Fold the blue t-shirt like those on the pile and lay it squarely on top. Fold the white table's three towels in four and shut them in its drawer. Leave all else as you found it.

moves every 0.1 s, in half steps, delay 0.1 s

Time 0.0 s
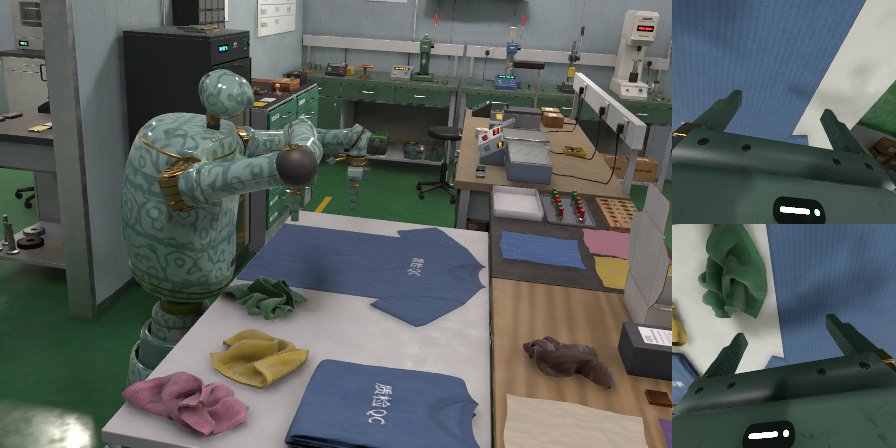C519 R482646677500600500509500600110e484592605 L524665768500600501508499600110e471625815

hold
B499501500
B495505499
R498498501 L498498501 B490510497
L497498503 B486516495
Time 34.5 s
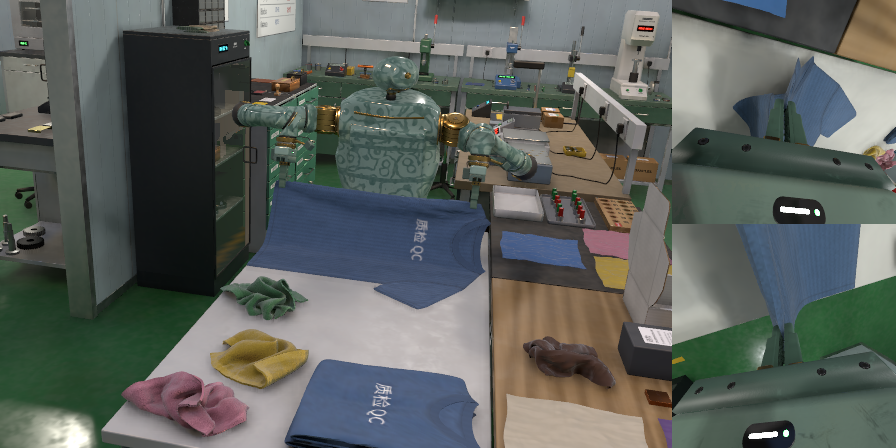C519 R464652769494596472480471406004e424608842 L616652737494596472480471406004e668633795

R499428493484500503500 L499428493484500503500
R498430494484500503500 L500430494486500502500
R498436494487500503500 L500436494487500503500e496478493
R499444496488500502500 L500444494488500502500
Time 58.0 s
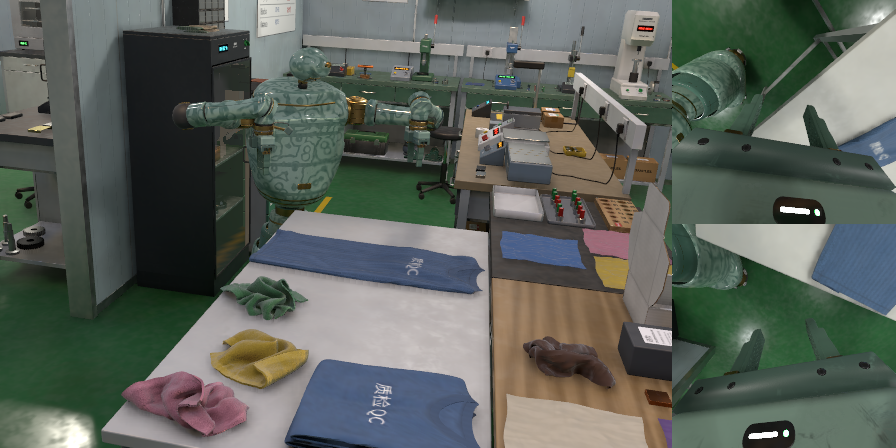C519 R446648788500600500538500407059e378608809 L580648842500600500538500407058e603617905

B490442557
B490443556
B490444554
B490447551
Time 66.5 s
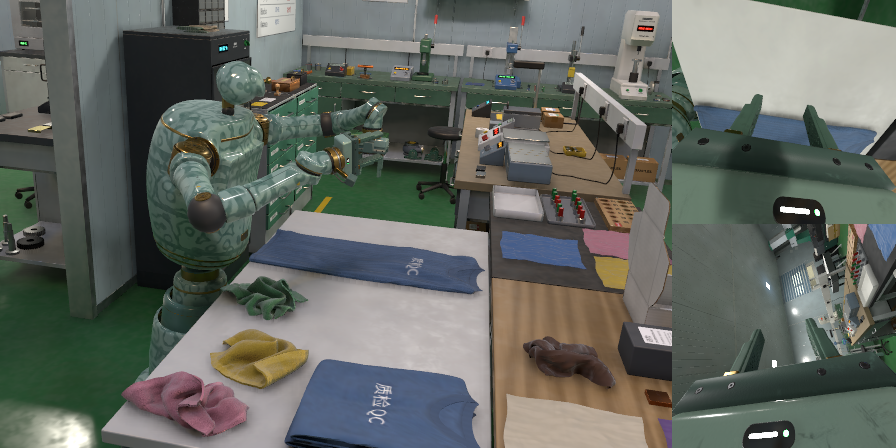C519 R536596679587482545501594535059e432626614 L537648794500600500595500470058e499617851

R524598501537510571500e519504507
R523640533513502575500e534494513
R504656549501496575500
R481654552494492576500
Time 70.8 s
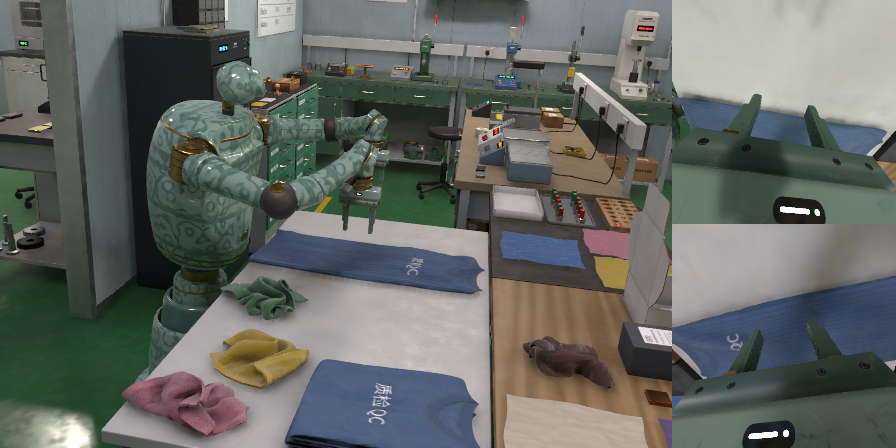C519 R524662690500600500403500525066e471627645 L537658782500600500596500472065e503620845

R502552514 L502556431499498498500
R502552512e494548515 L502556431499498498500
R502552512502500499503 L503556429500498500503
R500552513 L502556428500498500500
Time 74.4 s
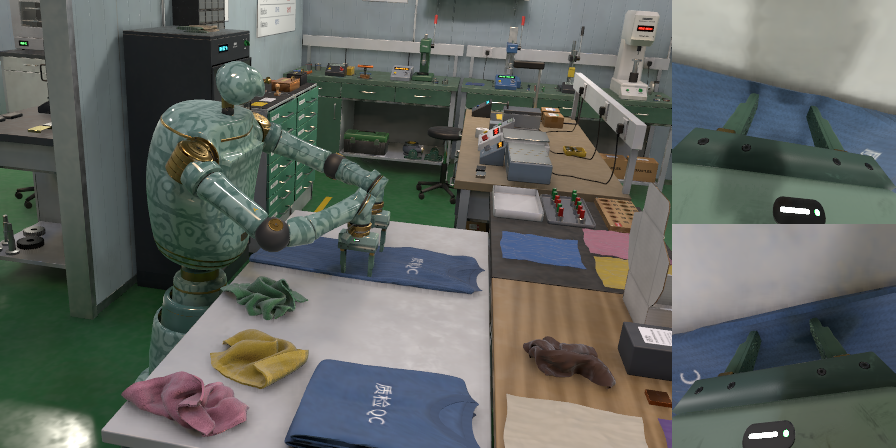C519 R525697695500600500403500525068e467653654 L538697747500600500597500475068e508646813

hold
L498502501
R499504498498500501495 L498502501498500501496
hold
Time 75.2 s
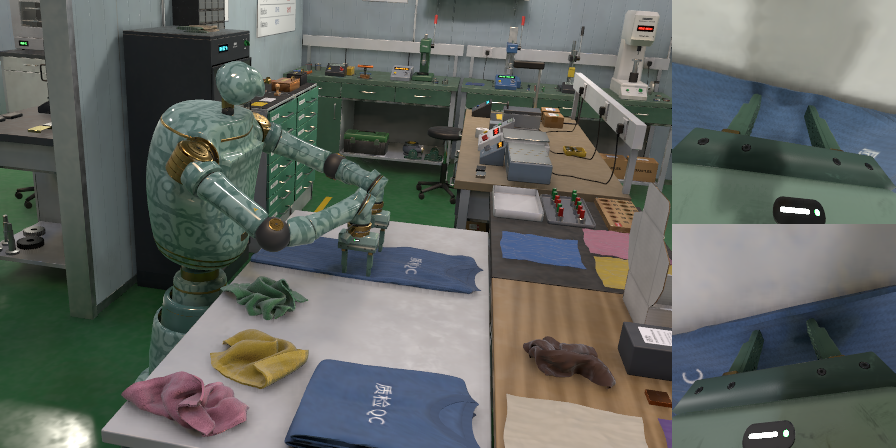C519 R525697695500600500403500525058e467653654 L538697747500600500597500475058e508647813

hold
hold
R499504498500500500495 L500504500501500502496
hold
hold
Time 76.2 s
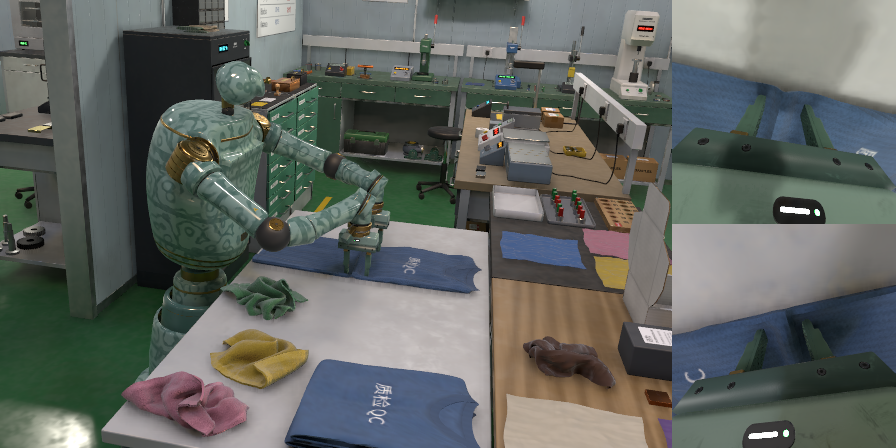C519 R526697695500600500403500525050e467653654 L538697747500600500597500475050e508647813

R499504498500500500496 L500504500500500500496
hold
hold
hold
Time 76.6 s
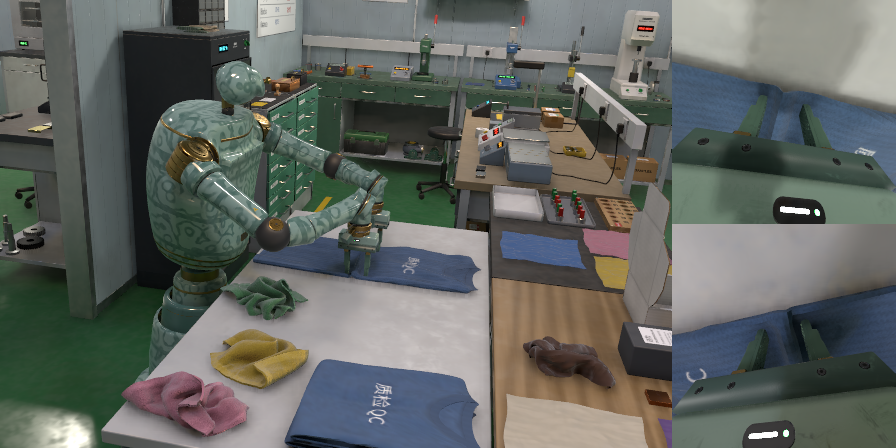C519 R526697695500600500403500525046e467653654 L538697747500600500597499475046e508647813

R497504500500502500496 L498504501500500500496
hold
hold
R500504500
R500504500498500501496 L500504500501500502496
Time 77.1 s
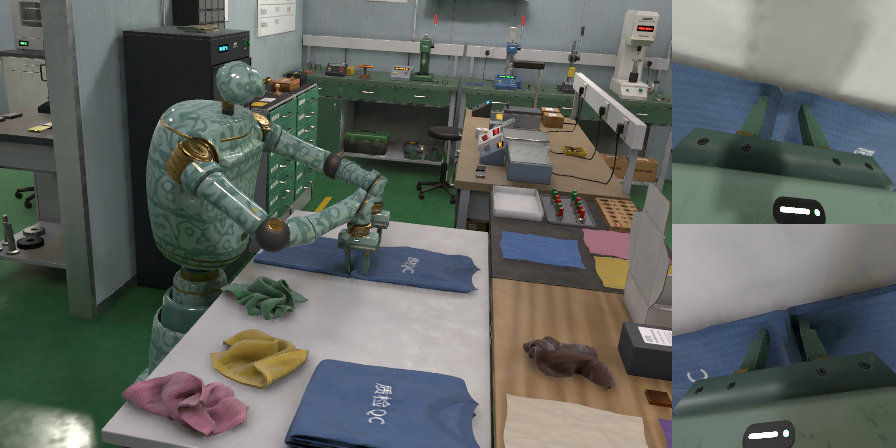C519 R525697695501600500403500525042e467653654 L538697747501600500597499475042e508647813

hold
hold
hold
R499506498500500500496 L500504500500500500496
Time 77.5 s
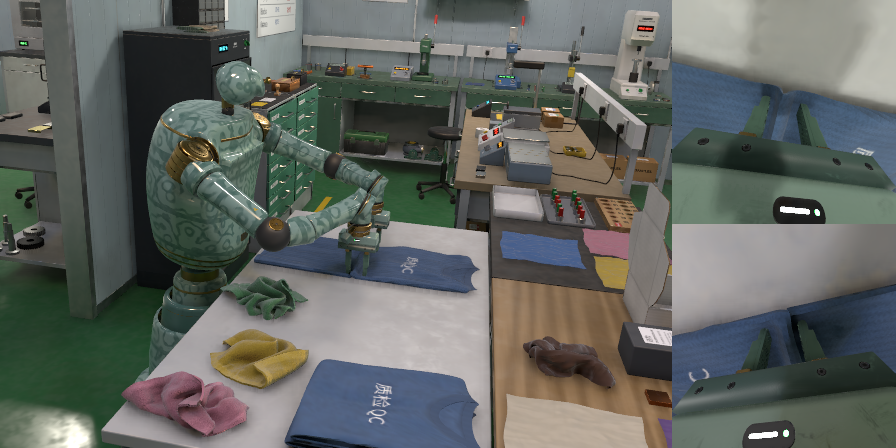C519 R525697695500600500403500525038e467652654 L538697747500600500597500475039e508646813

hold
hold
hold
R499504498500500500496 L498504501500500500495
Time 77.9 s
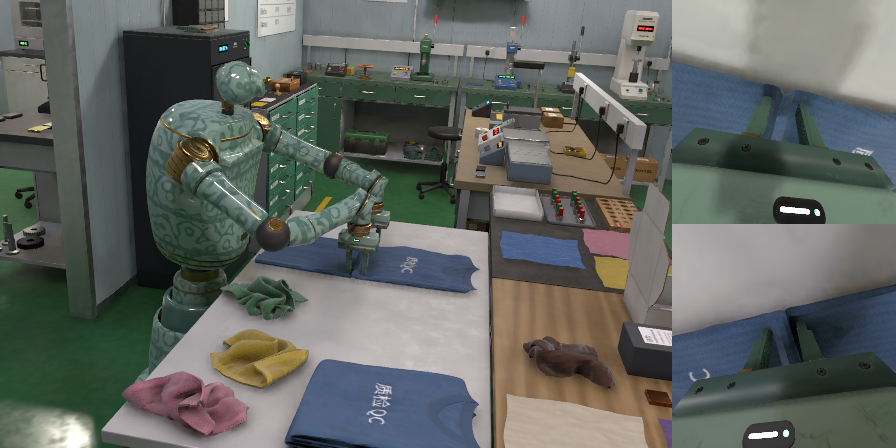C519 R526697695500600500403500525035e467653654 L538697747500600500597500475035e508646813

hold
hold
hold
R499506498498500501495 L500504500500500500496
hold
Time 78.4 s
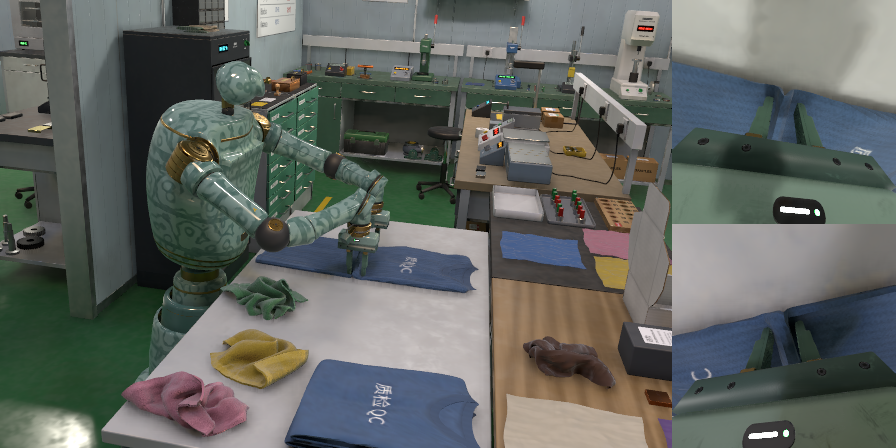C519 R525697695501600500403500525031e467653654 L538697747500600500597500475030e508647813

hold
hold
R500506500500500500496 L500506500500500500496
hold
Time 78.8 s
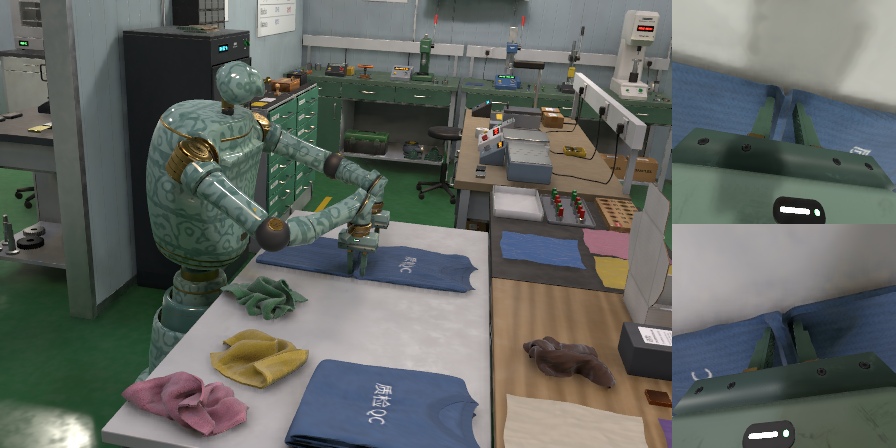C519 R525697695500600500403500525023e467653654 L538697747501600500597499475023e508647813

hold
hold
R499506498498500501495 L500506500501500502496
hold
hold
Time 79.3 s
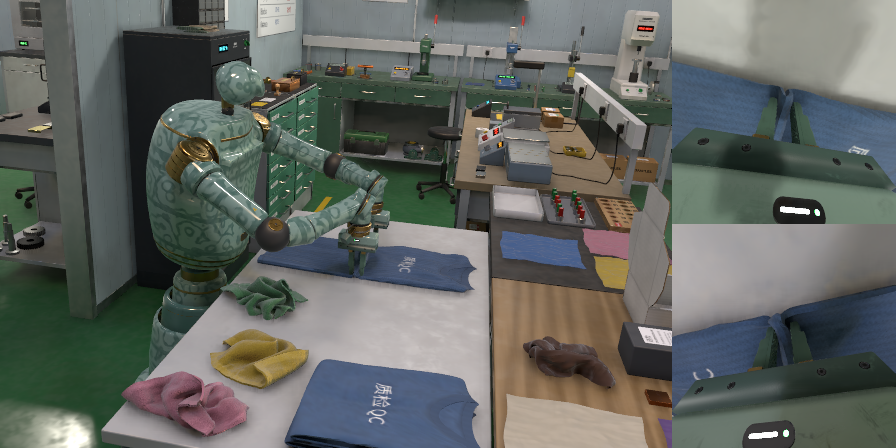C519 R525697695500600500403500525019e467653654 L538697747500600500597500475020e508646813

hold
R500506500500500500496 L498506501500500500495
hold
hold
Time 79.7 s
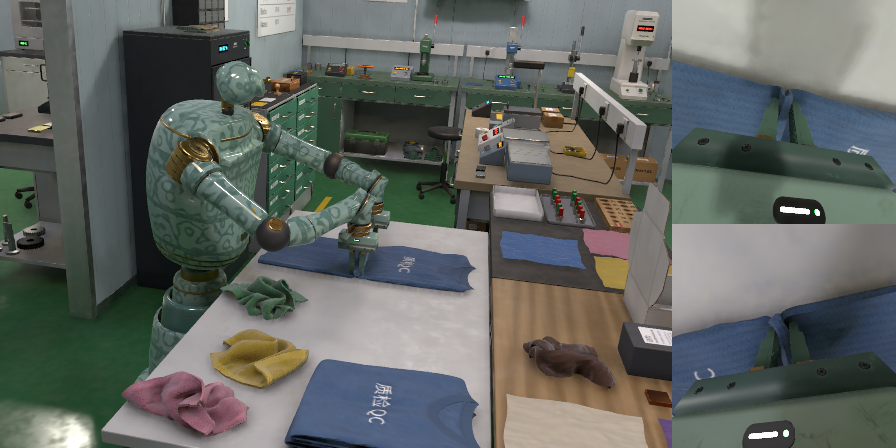C519 R526697695500600500403500525016e467653654 L538697747500600500597500475016e508646813

hold
R499506498500500500492 L501506502500500500492
R499506498500500500492 L501506502500500500492
R499506498498500501495 L501506502500500500495
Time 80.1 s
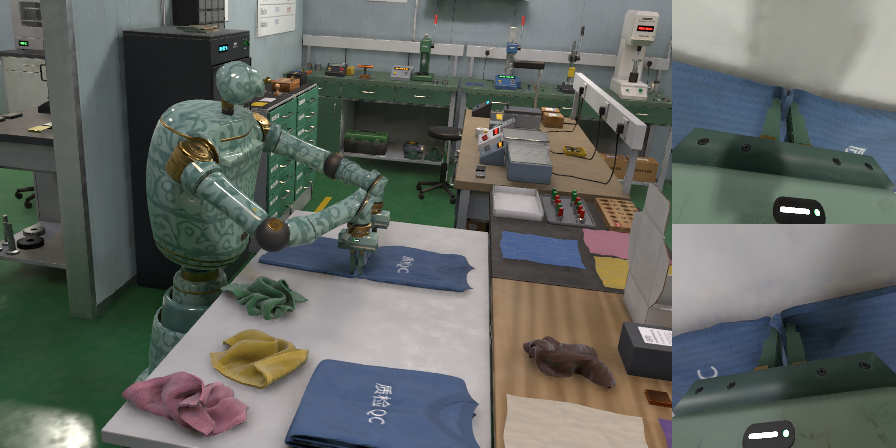C519 R525697695501600500403501525009e467653654 L538697747501600500597500475010e508646813

R499506498498500501495 L498506501500500500495
hold
hold
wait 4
R499498498 L500498503
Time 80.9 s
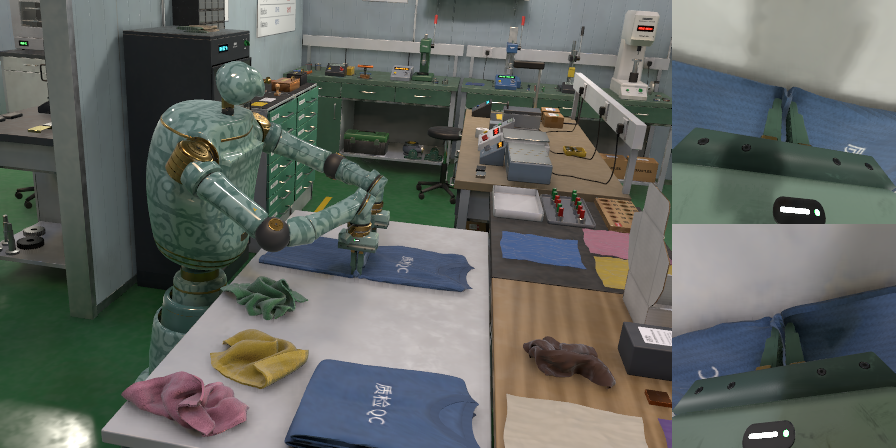C519 R526697695500600500403500525006e467653654 L538697747501600500597499475008e508647813

R499490498 L500490503
R500476500e504492499 L501476502
R498462501500500500500 L500462500
R498450501 L500450500
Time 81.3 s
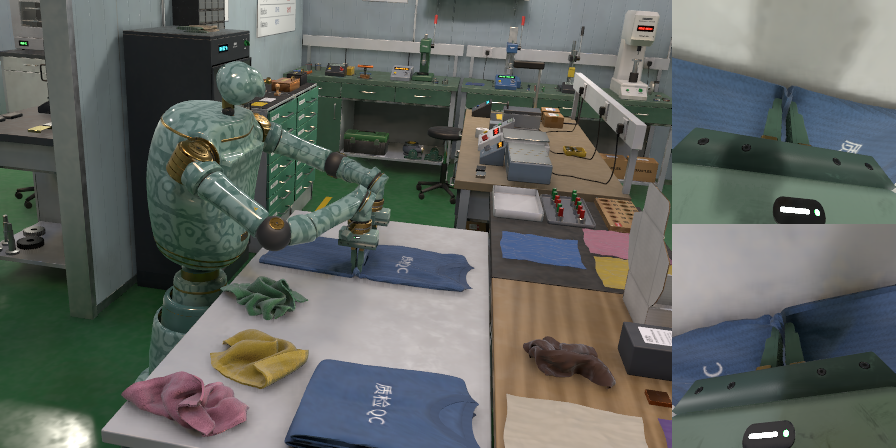C519 R525694695500600500403500525006e467652654 L538694747500600500597500475008e509645813

R499446498 L498446501
R499442498 L498444501
R499442498 L500444500
R499442498 L500444500
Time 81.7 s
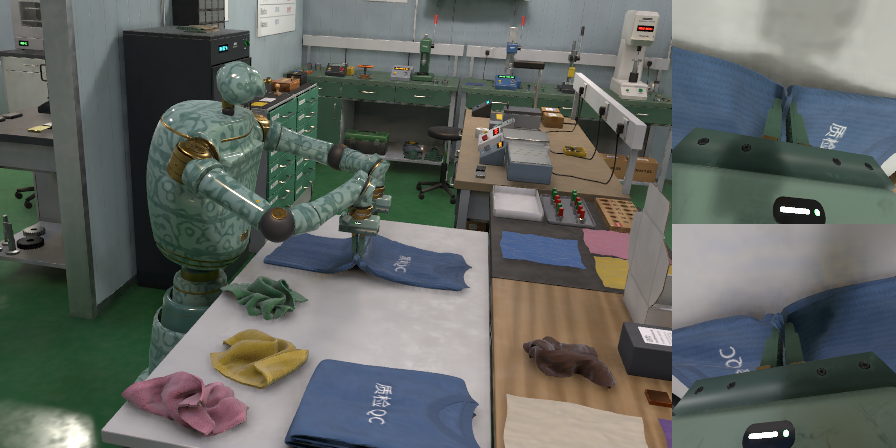C519 R525683695500600500403500525006e470645652 L538683747501600500597499475008e511638814

R498444501 L498444501
R498444501 L498444501
R498442501 L500444500
R499442498e509460498 L500444500e505466496
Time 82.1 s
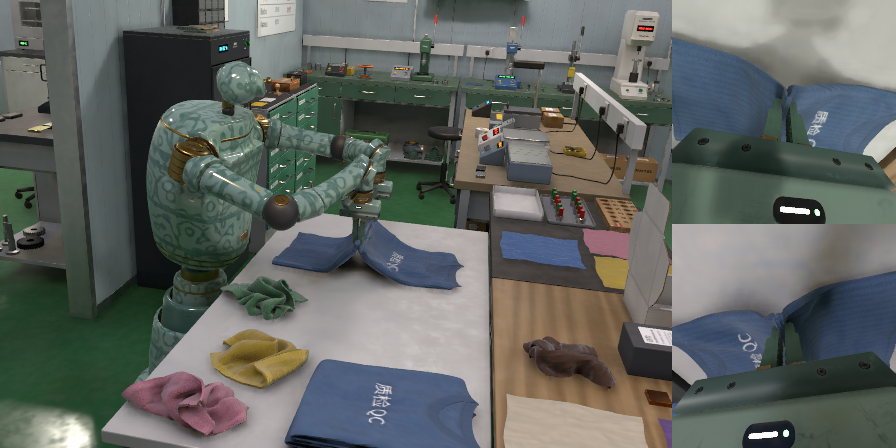C519 R525671695500600500403500525006e472636650 L538671747501600500597499475008e513630814

R499444498e507462499 L498446501e505468496
R500448500e506466500 L498450501
R498456501e506466500 L500456500
R498466501 L500466500
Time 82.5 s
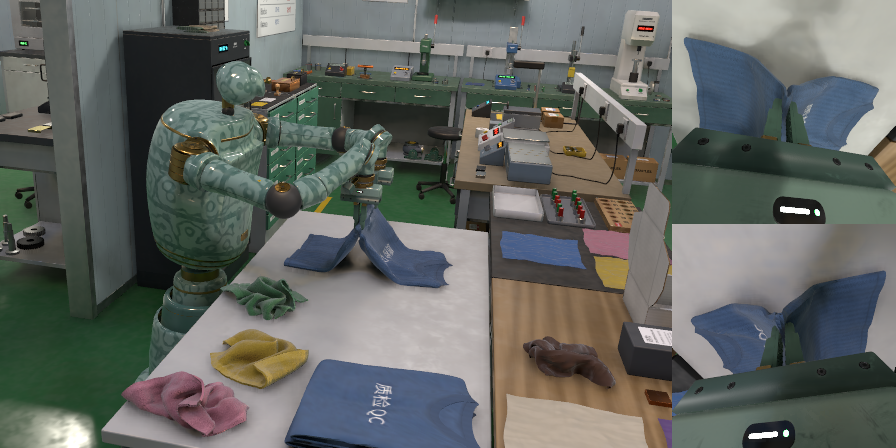C519 R525660695500600500403500525006e474627649 L538660747500600500597500476008e514623814

R499476498 L498476501
R499486498
hold
hold
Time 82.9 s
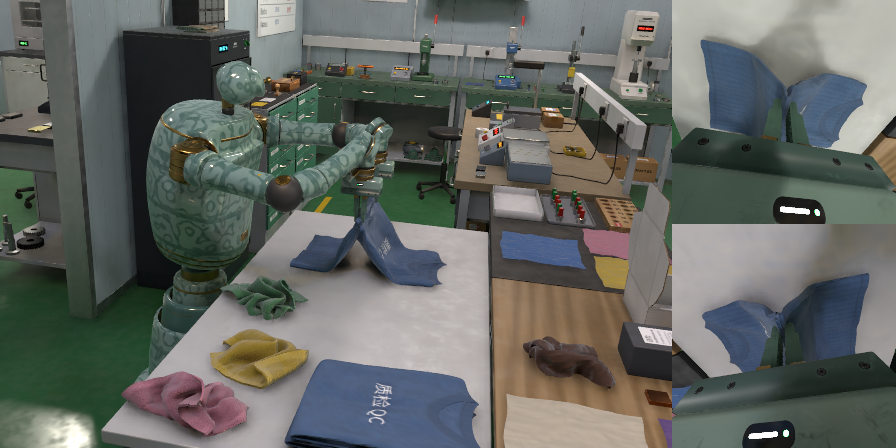C519 R525656695500600500403500525006e474623649 L538656747500600500597500476008e514619813

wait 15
R500490500499500496500 L500488500500500497500
R502478499498500491500 L502478499499500493500
R503462500497500487500 L502464499497500487500
R503452500497500484500 L503452500496500483500
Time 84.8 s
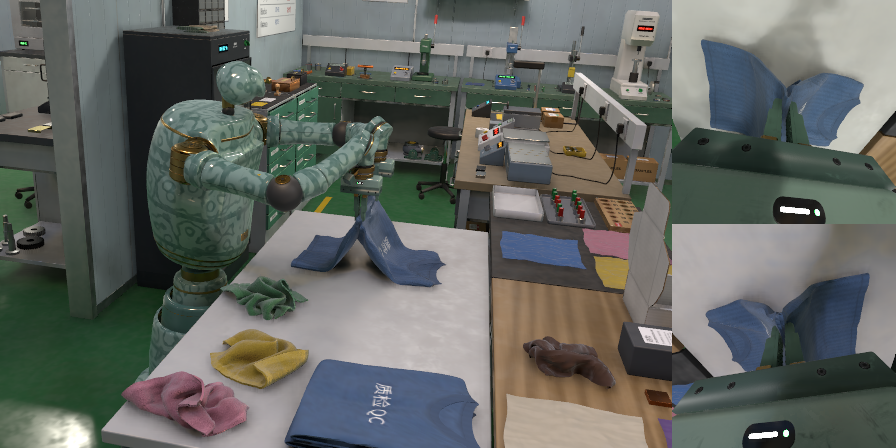C519 R526654695503600500403503525006e474622649 L539654747502600500597498476008e514617814

R504442499495500481500 L506442500496500480500
R506436498493500477500 L507434499495502478500
R506432498493500477500 L506432498493502477500
R504432499495500475500e496472495 L504432499495500475500e496474508
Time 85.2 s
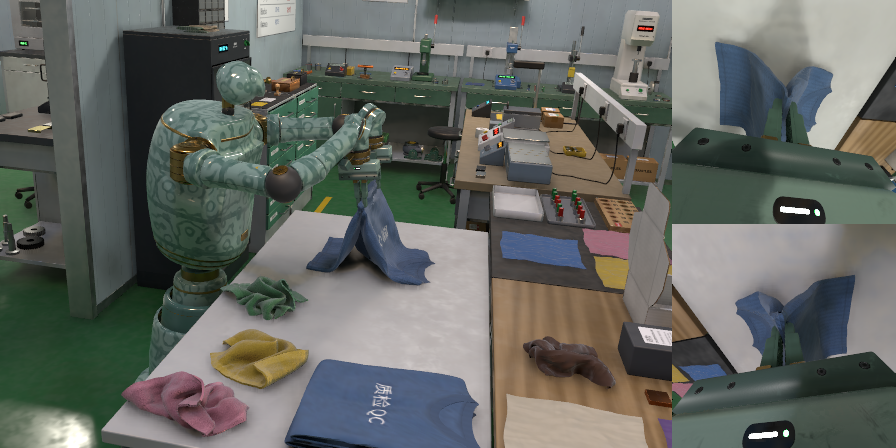C519 R527643695516599496405517525006e473615647 L540643747516599496596484476007e514611816

R506434498495500475500e497476497 L506434500495500475500
R509438498495500475500e497474500 L509438498495500475500
R512446495493500477500e498480501 L513448497495500475500
R513456497492500475500 L513456497492500475500
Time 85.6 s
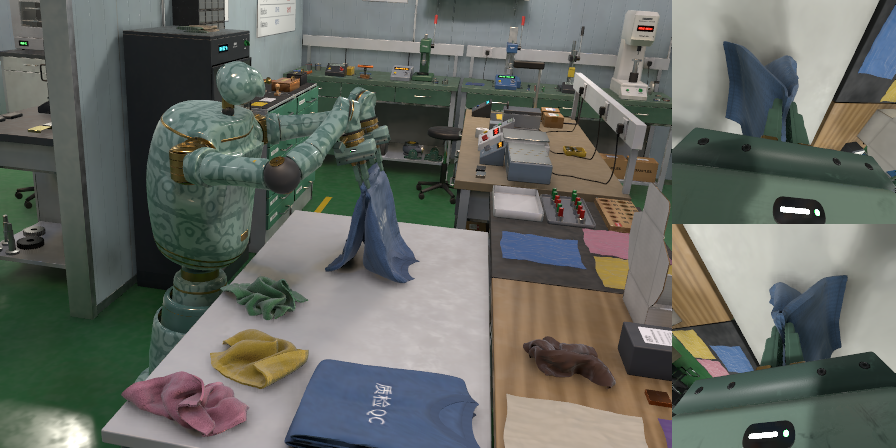C519 R528629694533594492409533524006e472609646 L542630747533594492591466477007e513606817

R515464496494500474500 L516462497493500477500
R516462497495500475500 L517462496495500475500
R515462496495500475500 L515460496494500474500
R515460496494500474500 L513462497494500474500
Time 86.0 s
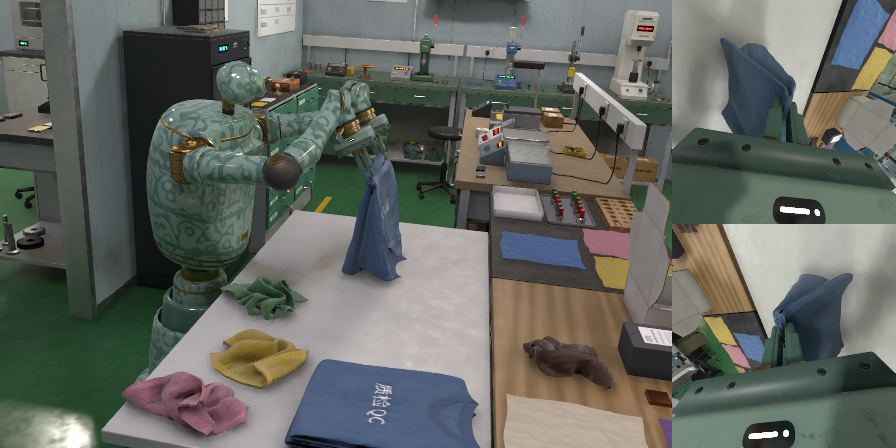C519 R532621694548587488416550522006e472608646 L545621746548587488584450478007e512604818

R516460497494500474500 L516462497493500477500
R516462497493500477500 L516462497493500477500
R515462496493500477500 L516462497495500475500
R515460496495500475500e505514506 L515460496494500474500
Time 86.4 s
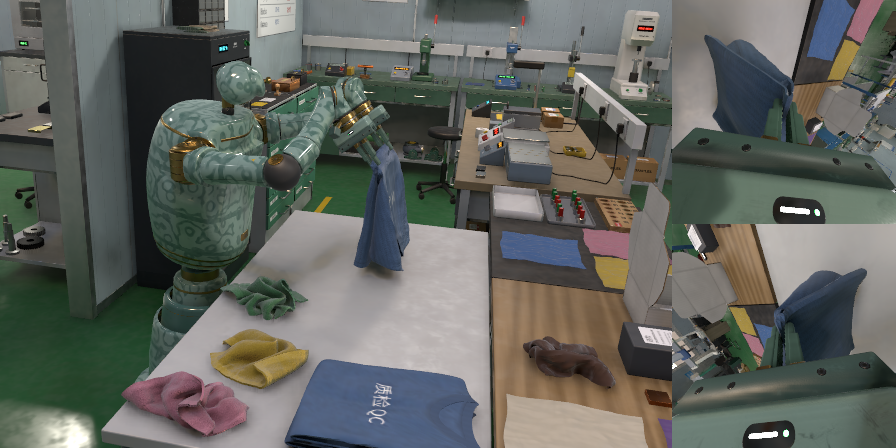C519 R535613693562577484426564519006e473608647 L548613745562577484574436481007e512604818

R513460497494500474500e506516508 L515460496494500474500
R513462497494502474500e506514508 L513460497495500475500
R513464497495502478500 L512464498495500478500
R510468497496500480500 L512468498495500481500
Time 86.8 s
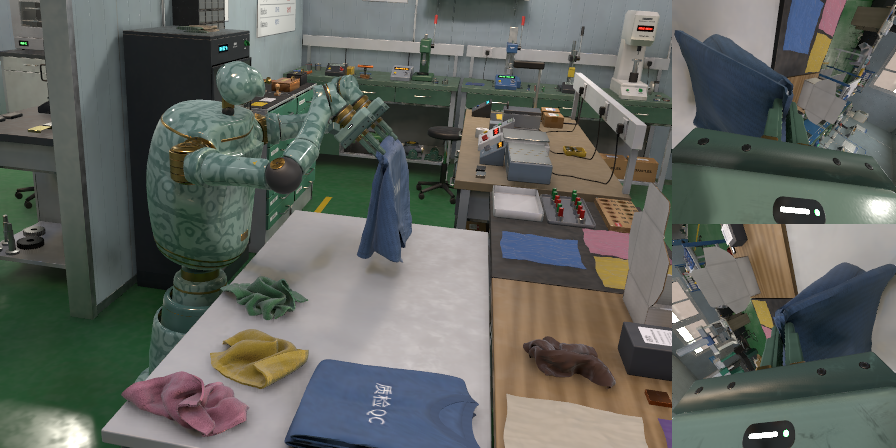C519 R538605692575564481438577516006e474611648 L552605744574564481562423484007e513606818

R507474496497500484500 L509476498497500484500
R504482499498500488500 L504482499498500488500
R502490499498500494500 L500490500
R498496501 L498496501497498497500
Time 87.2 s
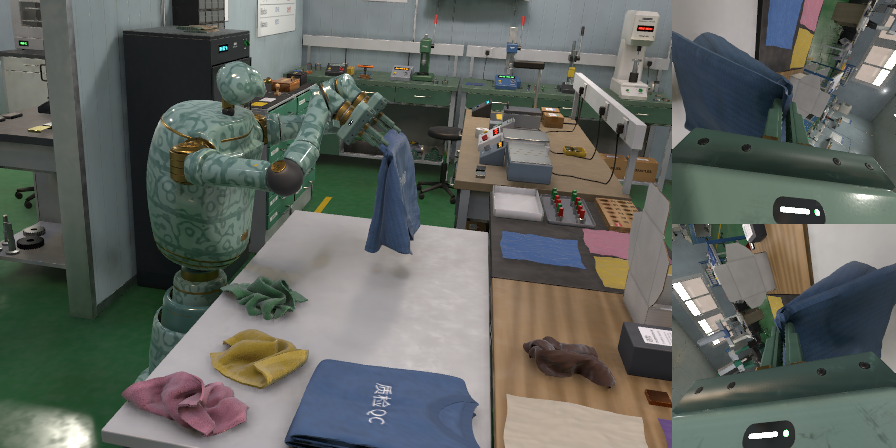C519 R540600691581555480447584514006e474612649 L554600743581555479553417486007e513606817

L498498501
hold
hold
hold
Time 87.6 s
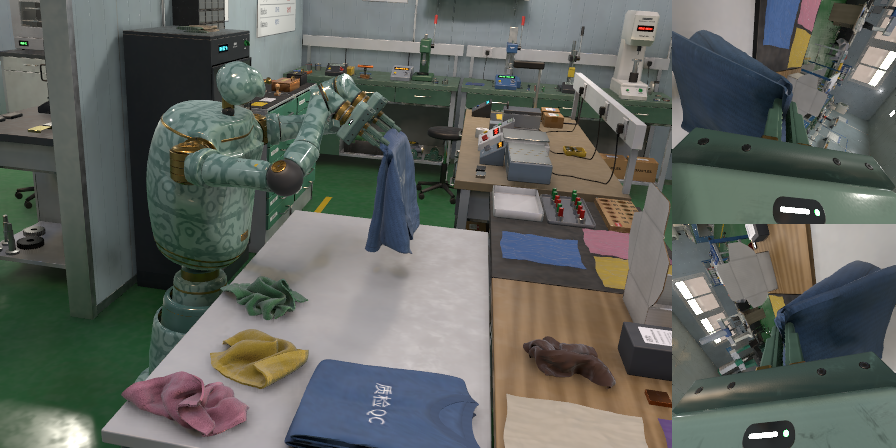C519 R541600691581554479448584513006e474612649 L554600744582554479553416487007e513606818

hold
hold
hold
hold
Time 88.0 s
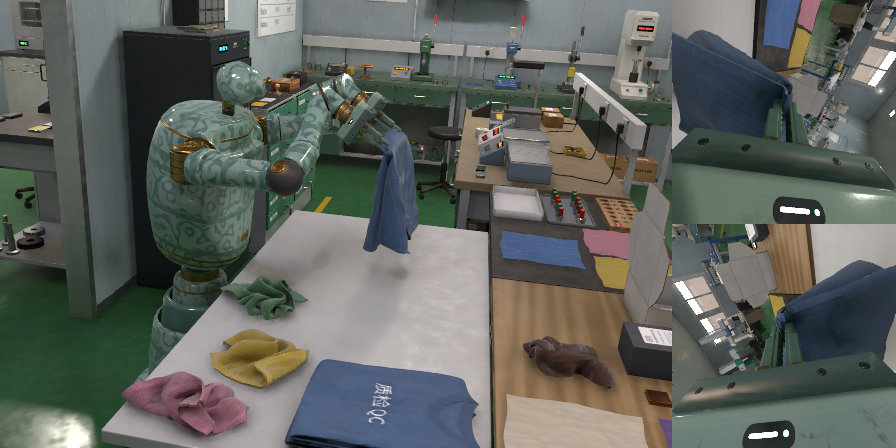C519 R540600691581554479448584513006e474612649 L554600744582554479553416487007e513606818

hold
hold
hold
hold
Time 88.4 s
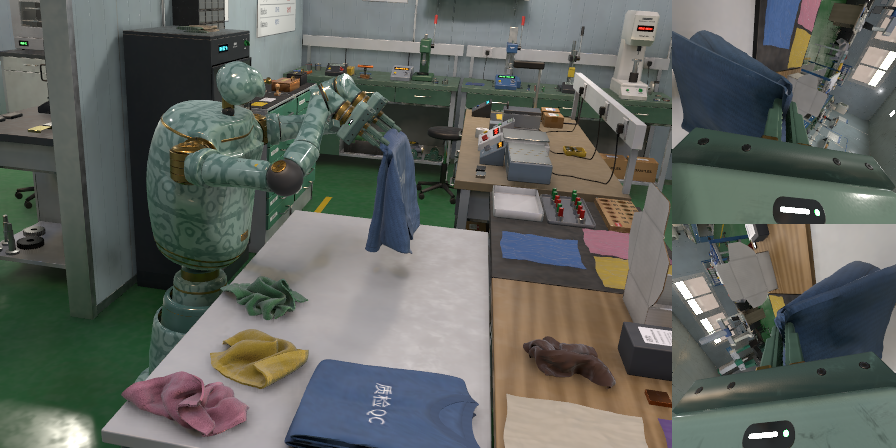C519 R540600691581554479448584513006e474612649 L554600744582554479553416487007e513606818

B500498500
B500492500
B501482500
B501472499
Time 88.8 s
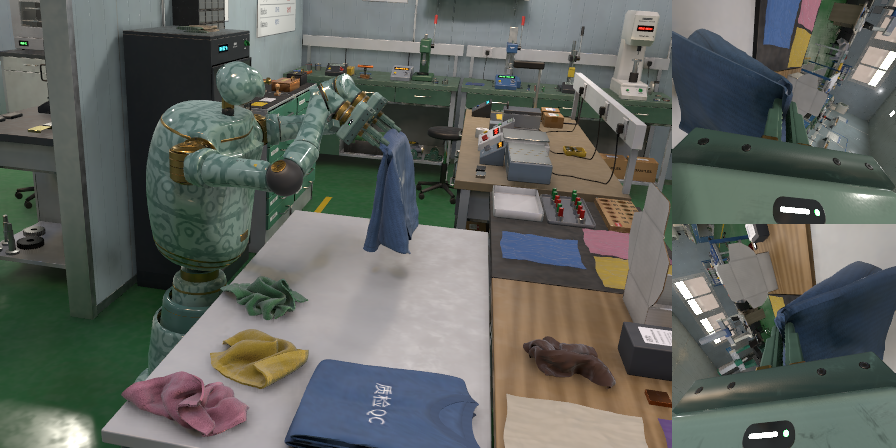C519 R540600690581554479447584513006e474612647 L553600742581554479553416487007e513606816

B502462499
B502454499
R497498497 B502447499
B502442498
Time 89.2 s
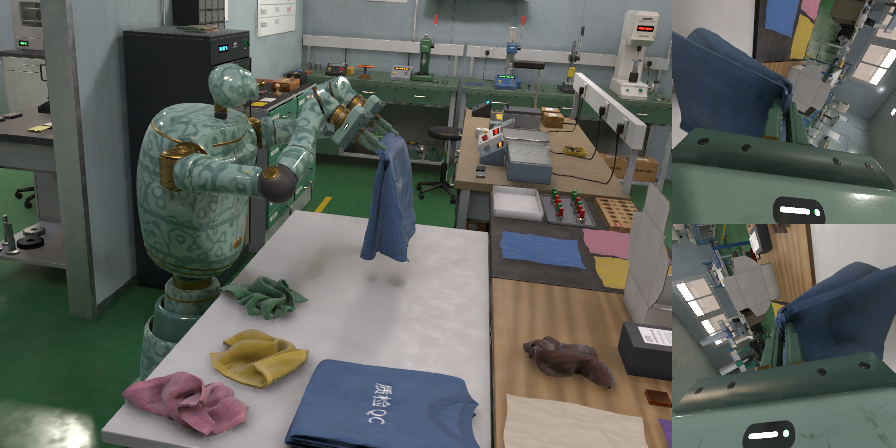C519 R537600673581554479448584514006e471612633 L550600725581554479553416487007e510606802

B502437498
B502434498
B503433499
B503434499
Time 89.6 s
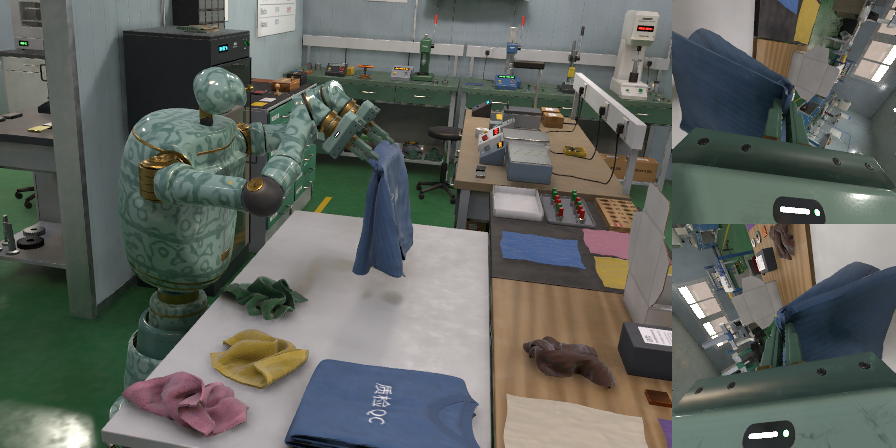C519 R530600646581554479448584514006e464612607 L544600698581554479552416487007e504606776

B503436499
B502440498
B502446498
B502453499
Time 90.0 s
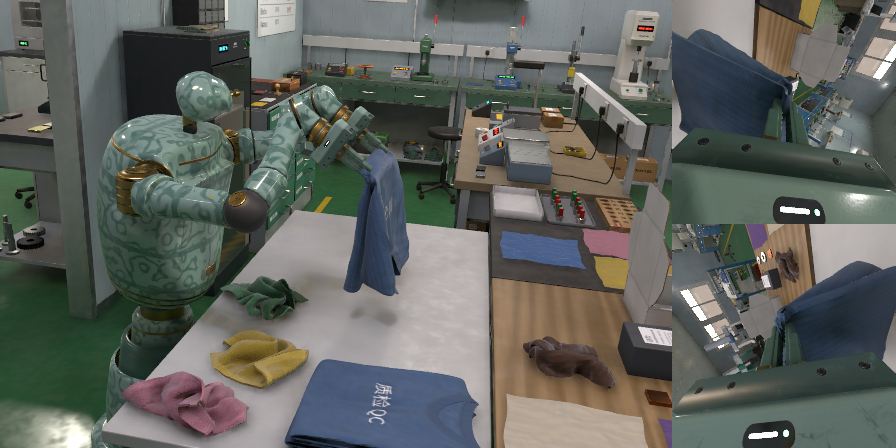C519 R524600619581554478448584514006e458612581 L538600672581554478552416486007e499606749

B502461499
B501470499
B500479499
B500489500
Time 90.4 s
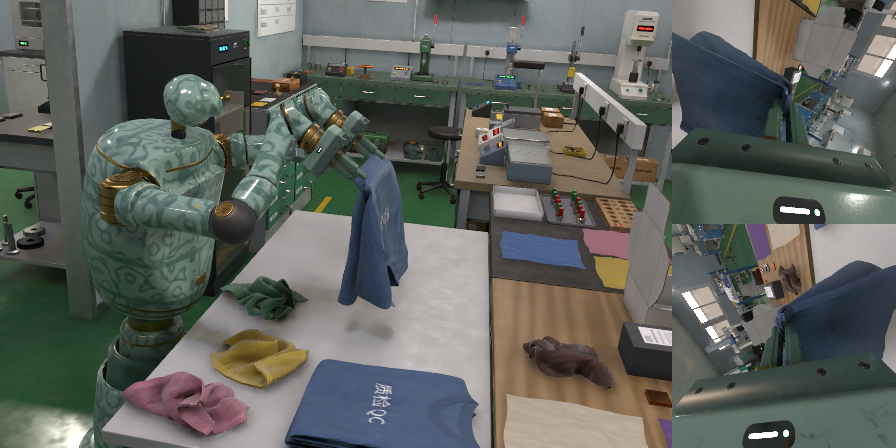C519 R521600604581554478448584514006e454612564 L535600656581554478552416486007e495606732

B501494500
B502489499
B504477498
B506465497
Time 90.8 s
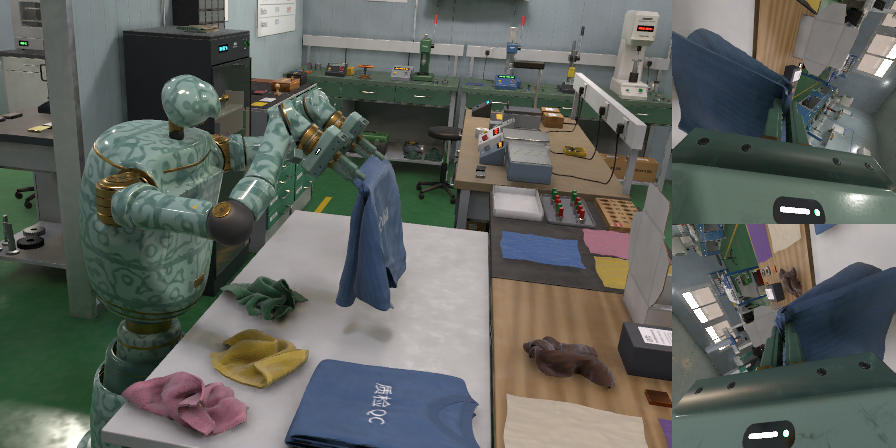C519 R520600601581554478448584514006e453612559 L535600653581554478552416487007e495606728

B508455496
B509447496
L500498500 B510441496
B511436496
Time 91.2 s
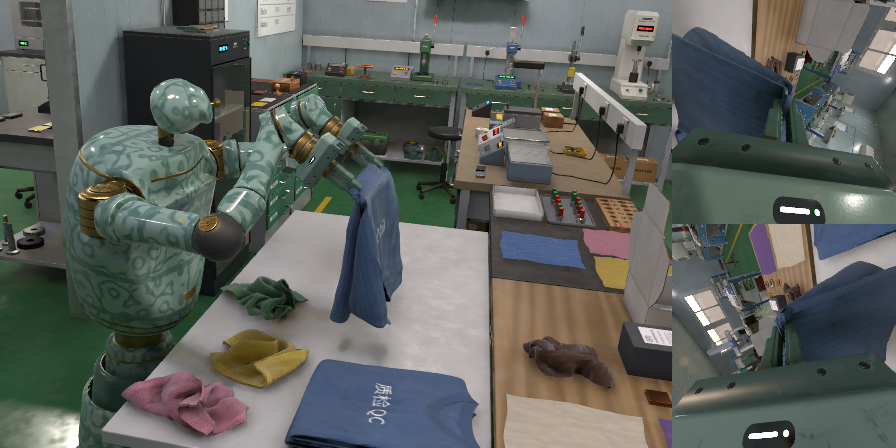C519 R518600579581554477448584515006e450612541 L532600631581554477552416486007e494606709

B511433495
B511431495
B511432495
B511436495
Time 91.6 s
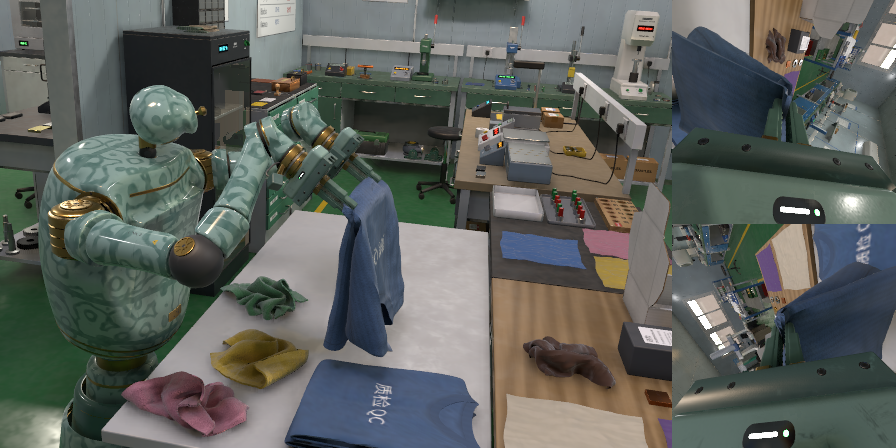C519 R513600548580554476448584516006e446612512 L529600600581554476552416485007e491606679

B510441495
B509447496
B507456497
B506466497
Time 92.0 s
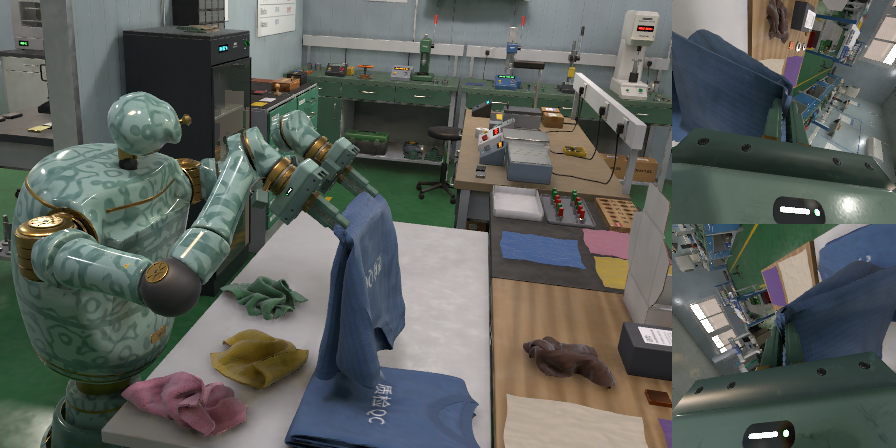C519 R509600522580554475448584516006e441612486 L525600574580554475552416484007e489606652

B504476498
B502487499
hold
hold
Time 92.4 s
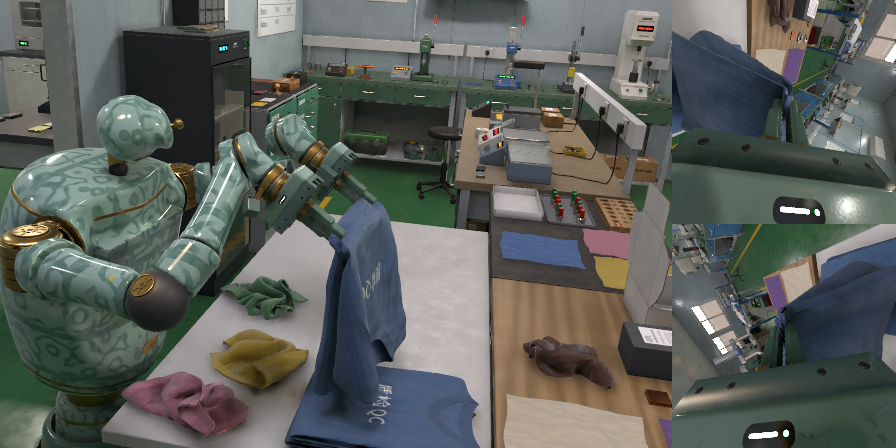C519 R508600512580554475448584517006e439612474 L524600564580554475552416484007e488606641

hold
hold
hold
hold
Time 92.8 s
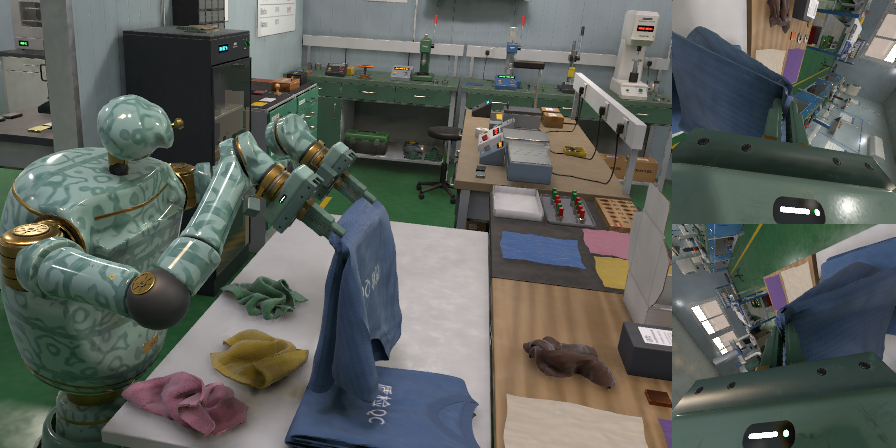C519 R508600513580554474448584517006e439612475 L524600565580554475552416484007e488606641

hold
hold
hold
hold
